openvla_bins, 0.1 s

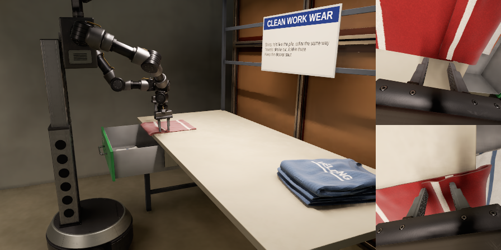R -153 27 1945, 5 96 26, -93 14 -34, 46. L -208 -90 2177, -6 97 22, -94 2 -35, 40. Base. Camera 1340, -1 -97 -24

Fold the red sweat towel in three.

129 128 129 128 128 128 132 128 128 128 128 128 128 93 128 128 128
